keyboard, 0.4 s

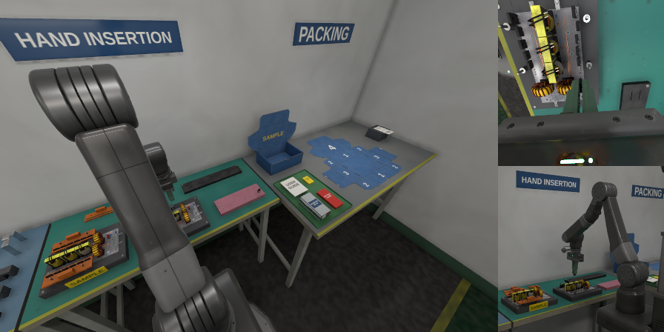R -338 578 518, 0 100 0, -52 0 86, 4. Base. Camera 701, 0 62 78, 100 0 0

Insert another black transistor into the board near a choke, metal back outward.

> a2 f38 s1 x3
